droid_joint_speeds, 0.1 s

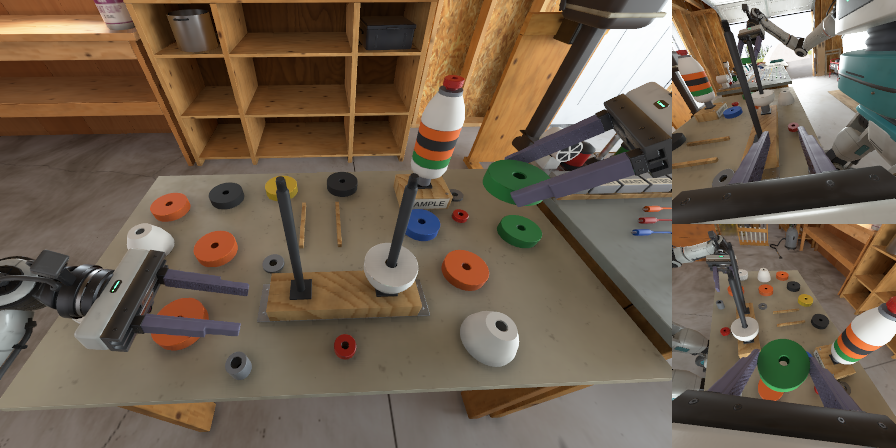R joints 49 59 -16 95 -75 96 -42, 486 -285 242, 23 67 -70, 95 -33 0, 88. L joints -8 43 8 118 -66 81 -68, 331 151 115, 3 -95 -31, -100 -3 0, 52. Torso joints 279. Base. Head 0 46. Camera 150 0 489, 69 0 -72, 0 -100 0

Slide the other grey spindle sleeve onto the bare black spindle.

[0.34, -0.03, -0.03, 0.53, 0.14, 0.04, 0.76, 0.40, 0.00, 0.32, -0.08, 0.10, -0.15, 0.31, -0.13, 0.60, 0.000, 0.000, 0.000, 0.00, 0.00, 0.00]
